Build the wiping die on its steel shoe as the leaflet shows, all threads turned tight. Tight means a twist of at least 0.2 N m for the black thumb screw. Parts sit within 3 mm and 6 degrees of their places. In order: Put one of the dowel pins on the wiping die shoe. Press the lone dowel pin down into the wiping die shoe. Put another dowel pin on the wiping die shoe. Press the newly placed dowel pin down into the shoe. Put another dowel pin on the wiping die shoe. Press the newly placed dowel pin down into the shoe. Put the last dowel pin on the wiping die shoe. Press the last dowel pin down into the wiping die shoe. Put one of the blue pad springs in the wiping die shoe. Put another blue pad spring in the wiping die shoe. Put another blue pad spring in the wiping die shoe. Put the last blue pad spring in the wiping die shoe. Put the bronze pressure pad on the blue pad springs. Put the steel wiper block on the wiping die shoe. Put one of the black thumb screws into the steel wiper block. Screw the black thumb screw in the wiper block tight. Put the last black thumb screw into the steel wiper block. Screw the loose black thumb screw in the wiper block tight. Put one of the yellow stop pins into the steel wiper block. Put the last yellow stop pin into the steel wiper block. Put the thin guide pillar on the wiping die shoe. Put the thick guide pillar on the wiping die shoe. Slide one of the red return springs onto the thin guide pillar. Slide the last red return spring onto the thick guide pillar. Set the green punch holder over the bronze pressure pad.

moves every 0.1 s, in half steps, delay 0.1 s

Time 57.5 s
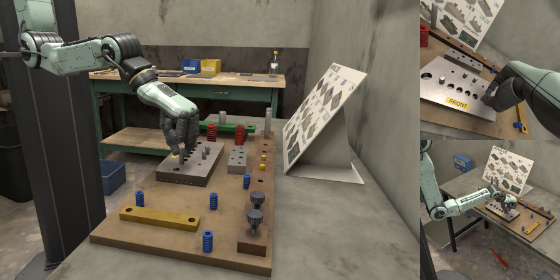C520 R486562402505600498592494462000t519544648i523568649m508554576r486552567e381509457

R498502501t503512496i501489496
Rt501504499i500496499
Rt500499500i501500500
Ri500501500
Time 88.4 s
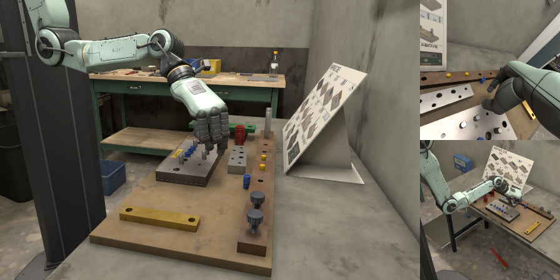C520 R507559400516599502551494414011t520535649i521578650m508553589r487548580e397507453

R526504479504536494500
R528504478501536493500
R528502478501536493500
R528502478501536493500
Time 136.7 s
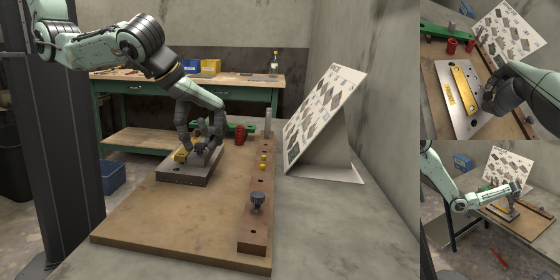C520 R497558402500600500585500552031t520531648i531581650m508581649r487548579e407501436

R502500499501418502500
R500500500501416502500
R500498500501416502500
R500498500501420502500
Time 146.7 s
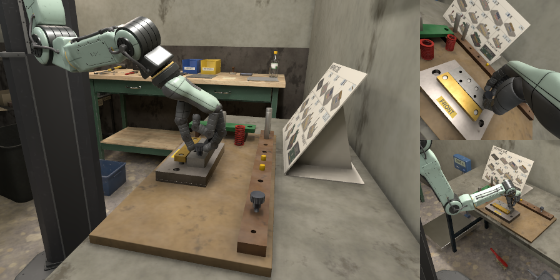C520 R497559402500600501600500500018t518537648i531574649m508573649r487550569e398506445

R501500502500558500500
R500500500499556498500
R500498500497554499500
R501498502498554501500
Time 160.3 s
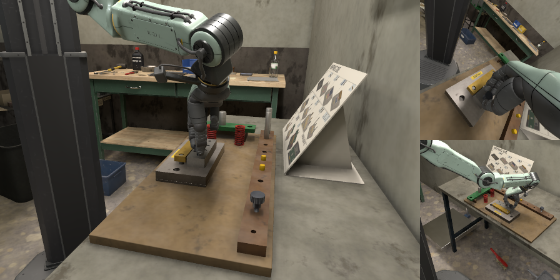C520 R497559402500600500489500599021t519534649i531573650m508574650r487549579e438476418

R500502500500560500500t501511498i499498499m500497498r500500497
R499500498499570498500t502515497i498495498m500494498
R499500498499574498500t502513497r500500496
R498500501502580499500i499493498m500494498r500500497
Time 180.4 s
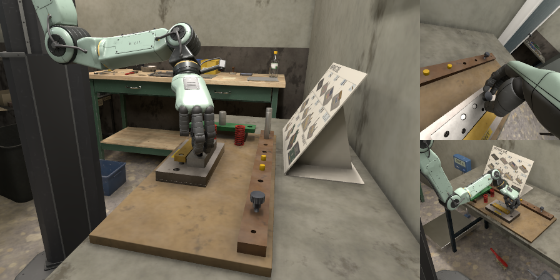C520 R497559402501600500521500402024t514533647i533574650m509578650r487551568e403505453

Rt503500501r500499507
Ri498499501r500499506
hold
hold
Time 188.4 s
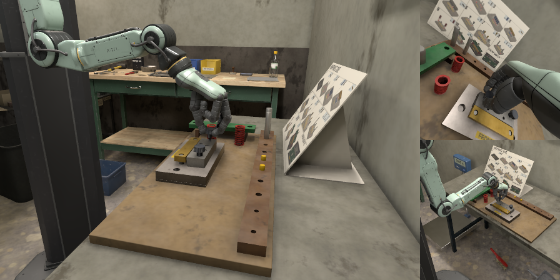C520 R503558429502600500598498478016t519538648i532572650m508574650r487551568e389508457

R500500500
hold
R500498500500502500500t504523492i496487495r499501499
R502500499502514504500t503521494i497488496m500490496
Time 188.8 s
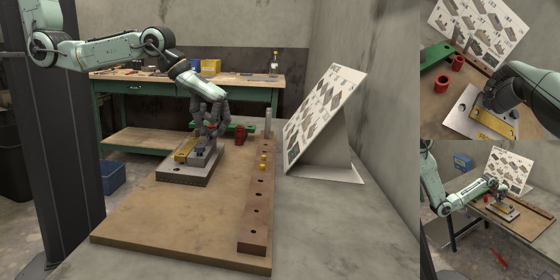C520 R503558429503600500597497478016t519538648i532572650m508574650r487551568e389508457

R504502498501528506500t503518494i497489496m500491496
R504502498500542504500t502517495i498490497m500492497
R502500499500552500500t502516495i498491497m500493497
R500498500500556500500t502516496
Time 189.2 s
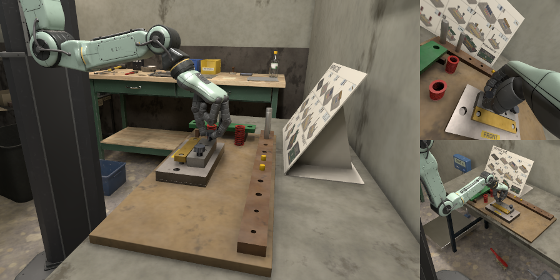C520 R503559428500600500591500459017t520537649i531572650m508573650r486552567e390508457

R500498500500558500500t502515496m500494498
R500498500500560500500
R500498500500564500500i498492498
R500498500498568501500
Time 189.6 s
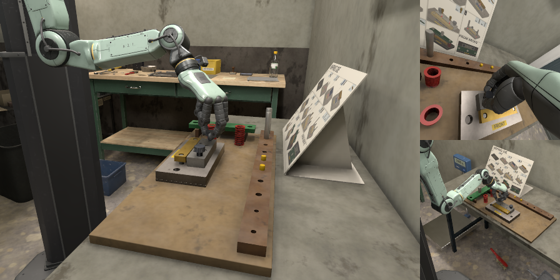C520 R503559428500600500564500424017t520537649i531572650m508574650r486552567e395507459

R500500500498572501500t501514496
R500500500501576502500
R499500498503580501500
R499500498501584502500m500494497
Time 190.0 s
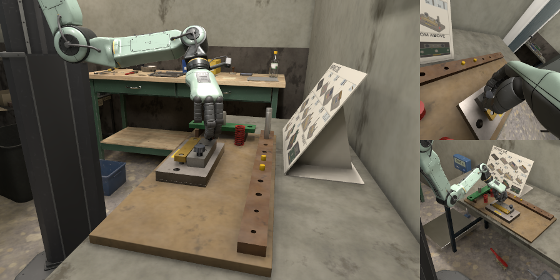C520 R503559428501600500515500401017t520537649i531573651m508574650r486552567e408504460

R500498500501584502500
R500498500501584502500
R500498500501556502500t501507498i499496499m500497499
R498494501500508500500t501500500i500499500m500499500
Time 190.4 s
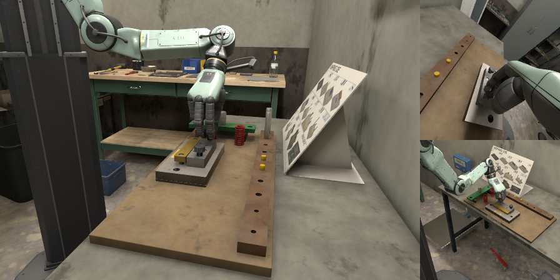C520 R503559428500600500452500412017t520537649i530572650m509573650r486552567e428495460

R498492501500464500500t501499500i500501500m499500500
R498494501500434500500t500499500m500501500
R500498500500420500500i500501500
R500500500500416500500t499499500m500501500
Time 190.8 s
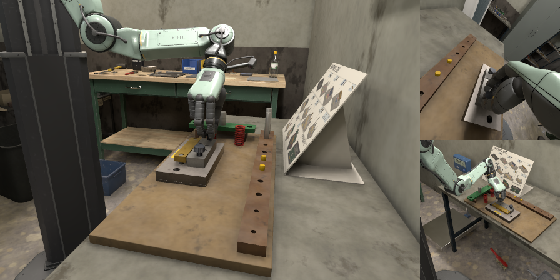C520 R503558428500600500469500405021t521535649i531574651m508575650r486552567e423498460

R500500500499416498500t499495500i499505500m500505500r500500501
R500500500501418497500t499493500i500508499m500507500r500498506
R498500501501424497500t499496500i500506499m500505500
R497500499499428498500t500500499r501499506
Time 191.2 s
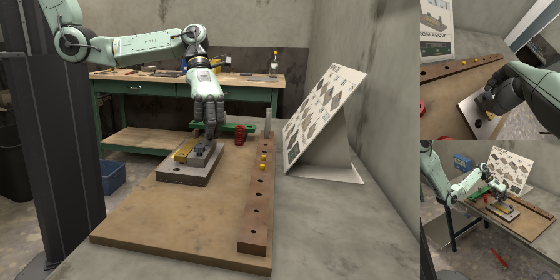C520 R503558428499600500531500405029t520531649i530579651m508579650r486551568e404505460

R499500498499432498500r501499506
R500500500501436497500t500502500r501499506
R500500500501440497500r500499505
R500500500501444497500
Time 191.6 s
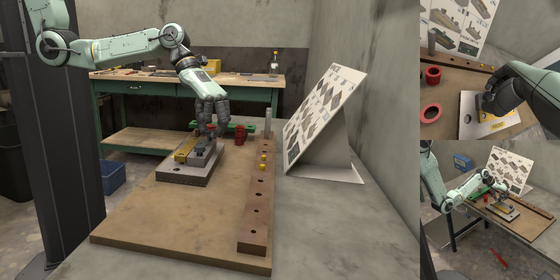C520 R503558428499600500575500434032t520531648i531582650m508581650r487549577e393508458

R500500500502446499500
R500500500502446499500
R502500499499446498500
R501500497499446498500
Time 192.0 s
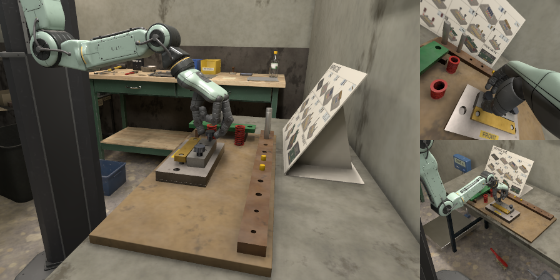C520 R503558428500600500596500471031t520531649i531582650m508581650r487549579e391508457

R499500498502446499500
R500500500503444501500
R500500500501440502500
R500500500500436500500
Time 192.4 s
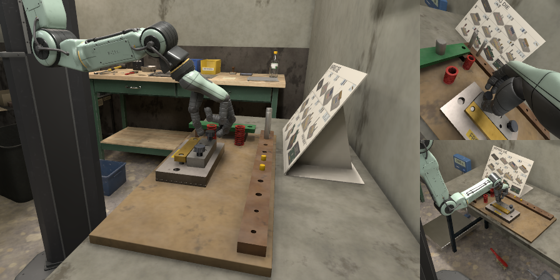C520 R503558428500600500598500518031t520531649i531582650m508581650r487549579e397507451

R500500500500432500500
R499498498500428500500
R499500498501422502500
R500500500501420502500
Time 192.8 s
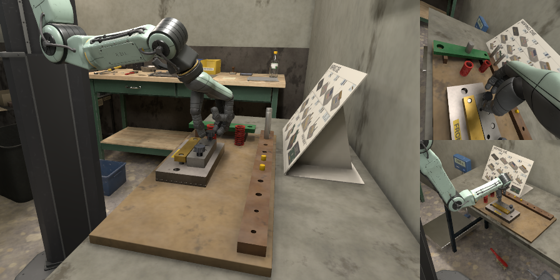C520 R503558428501600500575500566031t520531649i531582650m508581650r487549579e409502443

R502500499501416502500
R500500500499412503500
R500498500499412503500
R500498500499412503500
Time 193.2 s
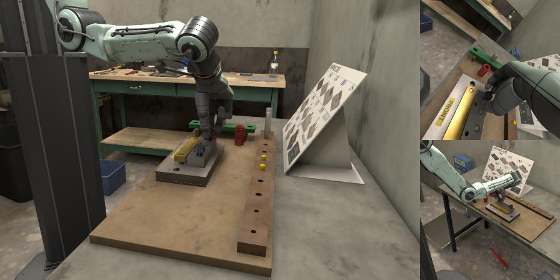C520 R503558428501600500528500596031t520531649i531582650m508581650r487549579e423495437

R500498500499414503500
R498500501499414503500t500502500i500499500m500499500
R498500501499416503500t500505500i500496500m500495500
R498498501498416501500t500506500i500495500m500494500
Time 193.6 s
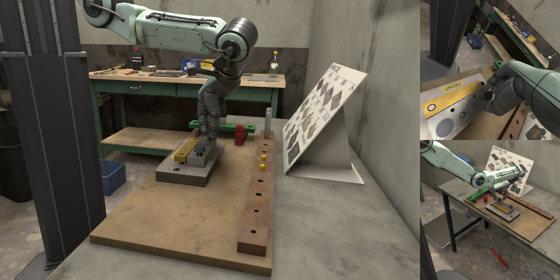C520 R503558428501600501463500593031t520532649i531581650m508581650r487549579e442480433

R498496501498438501500t500505500i500495500m500494500
R498498501497472503500t500501500i500495500m500494500
Ri500495500m500494500
Ri500495500m500499500
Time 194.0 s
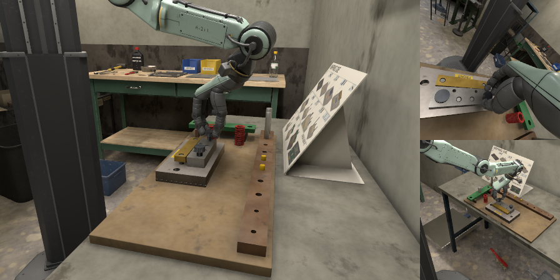C520 R503558428500600501427500568021t520535649i531576650m508574650r487549579e453470435

Rt500505499i500499500m500498499
Rt500511498i500498499m500496498r500500498
Rt501515496i499496498m500494497r500500496
R499502498t501516496i499494498m499493497
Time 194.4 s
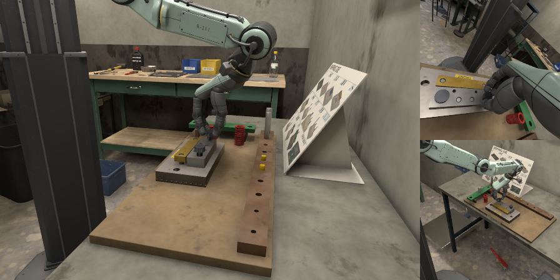C520 R503558428500600500427500568019t520535649i531574650m508573650r487549579e454469436

Ri499493498m499492497r500500497
Rr500500497
Rr500500497
Ri499494498r500500497
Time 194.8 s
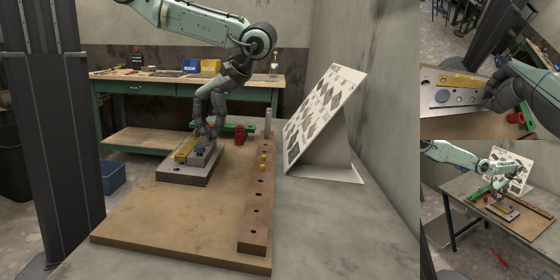C520 R503558428500600500427500568017t519537649i531573650m508573650r487549575e454469435

R499502498500508500500r500501497
R499502498500538500500
R499502498499570498500t502515496r500501497
R499500498499582498500
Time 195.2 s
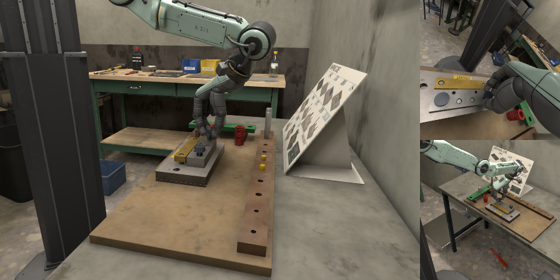C520 R503558428499600500436500577017t519537649i531573650m508573650r487550571e451472434

R499502498502582499500
R499502498502582499500r500501498
R499502498502584499500
R500502500499588498500
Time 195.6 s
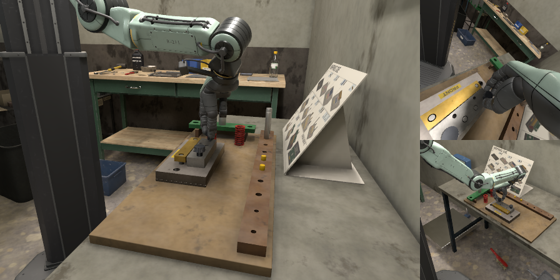C520 R503558428499600500492500600017t519537649i531573650m508573650r487550568e434487434

R500502500499588498500
R500500500501588497500
R500502500502588499500
R500502500500584500500
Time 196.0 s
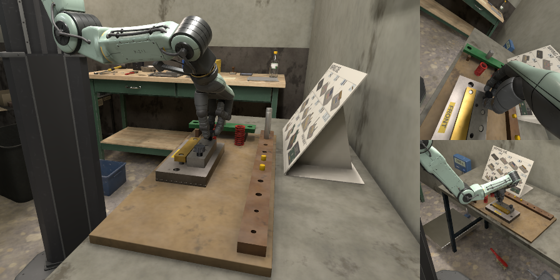C520 R503558428500600500555500583017t519537649i531573650m508573650r487551567e415499440

R500500500499578498500
R500500500499572498500
R500500500499568498500
R500500500499564498500
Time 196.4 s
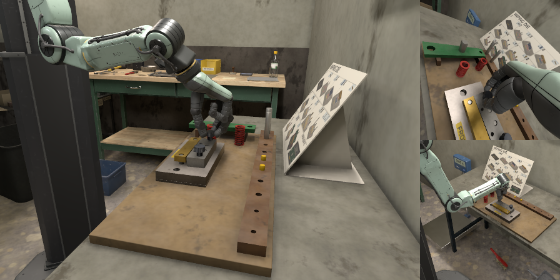C520 R503558428499600501593500537017t520537649i531573650m508573650r487551567e400506449

R500500500499560498500
R500500500498556501500
R500500500498556501500
R500500500500556500500
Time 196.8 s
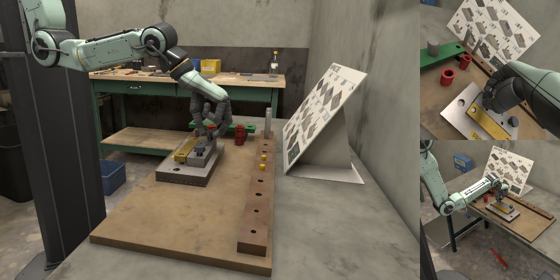C520 R503558428500600500600500492017t520537649i531573650m508573650r487551567e392508455

R500500500499554498500
R502500499499554498500
R502500499500556500500
R502500499500558500500
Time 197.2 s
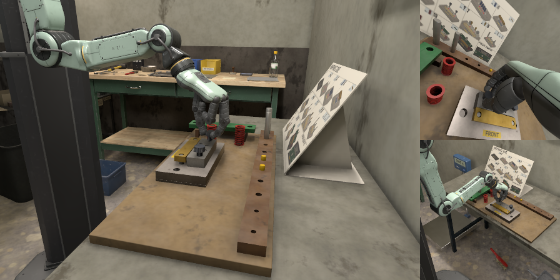C520 R503558428501600500585500447017t520537649i531573650m508572650r487551567e391508458

R502500499498560501500
R502500499501564502500
R502500499501568502500
R501500497500572500500
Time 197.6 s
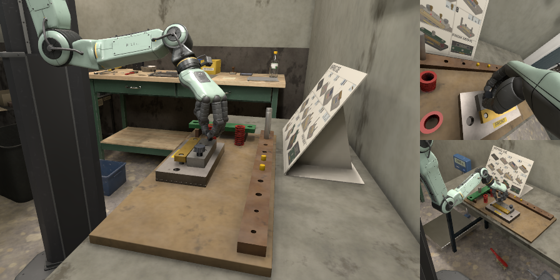C520 R503558428501600500556500417017t520537649i531573650m508572650r487551567e397507459

R501500497500576500500
R502500499501580502500
R502500499502584504500
R501500497502584504500
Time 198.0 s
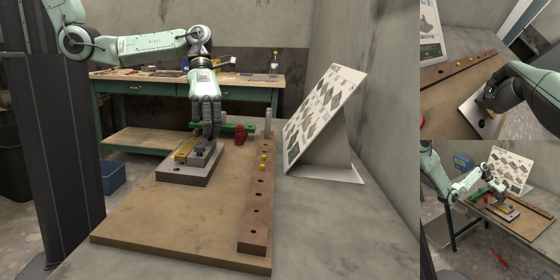C520 R503558428501600500502500400017t519537649i531573650m508572650r487551567e411503460

R501500497501584502500
R499500498501564502500t502509498i499496499m500496499
R499500498501518502500t501502500i500499500m500499500
R499500498501474502500t500499500i500501500m500501500
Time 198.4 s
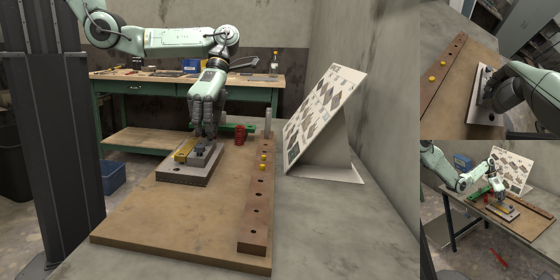C520 R503558428501600499447500415017t519536649i531573650m508572650r487551567e430494459

R499502498501440502500i500501500
R499502498501422502500t500500499i500501500m500501500
R498502501500418500500t500500499i500502500m500501500
R498502501502418499500t500497500i500505500m500504500
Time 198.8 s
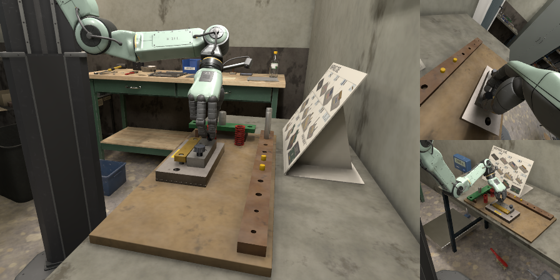C520 R503558428500600500481499402021t519534649i531574650m507573651r487551567e419500460

R498502501502420499500t500495500i500507500m500509499r500498505
R497502499500422500500i500505500m500507499r500497507
R499502498500426500500t500499500r500497508
R500500500501432497500m501501500r500499507
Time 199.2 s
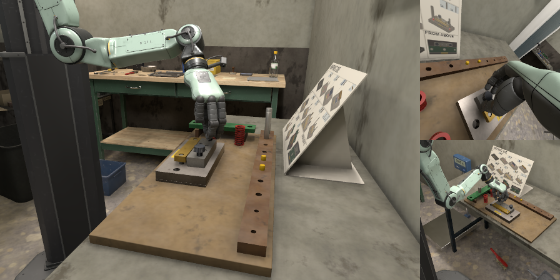C520 R503558428499600500541500409032t519530649i531580650m508581650r487549571e401506459

R501500502501436497500r500500505
R498502501502440499500
R498502501502442499500r500501502
R500500500502444499500
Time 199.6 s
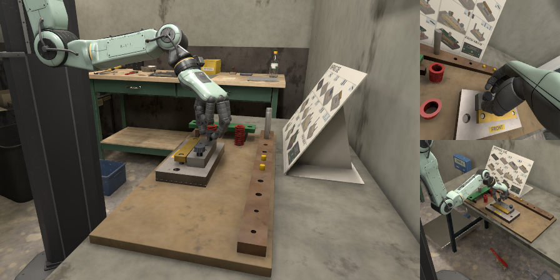C520 R503558428499600500579500439032t519530649i531581650m508582650r487548579e392508458

R500500500502446499500
R500500500502446499500
R500500500502446499500
R499500498500444500500
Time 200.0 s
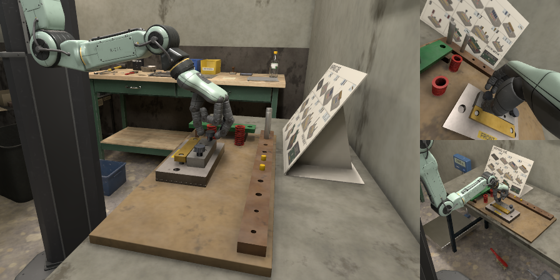C520 R503558428500600500598500482032t519530649i531581650m508582650r487549580e392508455

R499500498500442500500
R500500500502440499500
R500500500502438499500
R500500500500434500500
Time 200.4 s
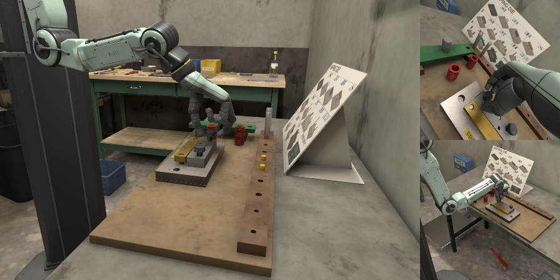C520 R503558428500600500598500521032t519530649i531581650m508582650r487549580e396507452

R500500500501428502500
R502500499501424502500
R501500497501420502500
R500500500501416502500
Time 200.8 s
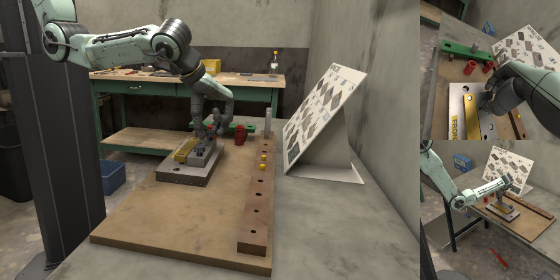C520 R503559428501600500567500574032t519530649i531581650m508582650r487549580e413501441

R500498500501416502500
R500498500499416503500
R500498500499416503500
R498500501499418503500
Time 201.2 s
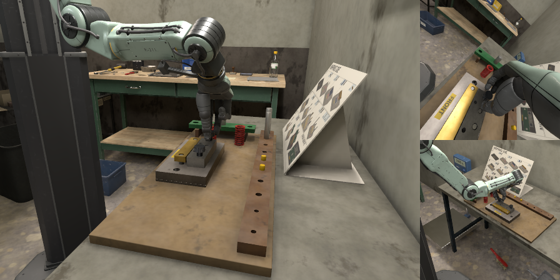C520 R503559428501600500517500599032t519530649i531581650m508582650r487549580e426492435

R498500501499420503500
R500498500499420503500t500503499i500499500m500499500
R500498500498420501500t500507499i500495500m500495500
R498498501498424501500t500506500
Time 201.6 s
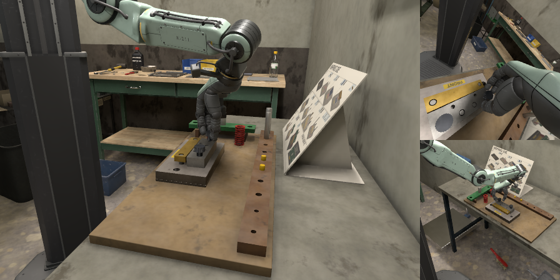C520 R503559428501600501457500590031t519531649i531581650m508582650r487549580e444478433

R498498501499450503500i500495500m500495500
Rt500498500i500495500m500495500
R498498501498496501500i500495500m500495500
Rt500501500i500499500m499500500
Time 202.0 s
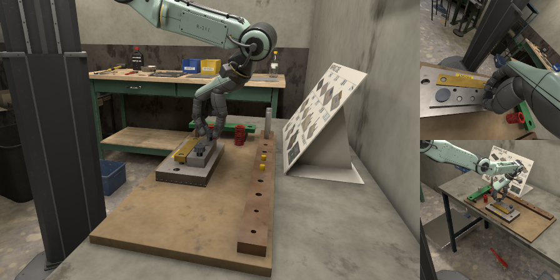C520 R503558428500600501427499568021t520535649i531575650m508576650r487549580e454468435

Rt500507499i499498499m500499499r500500499
R502500499498504501500t501512497i499497498m500497498r500500496
R500502500498532501500t501514496i499494498m500494497
R500500500500566500500r500500496
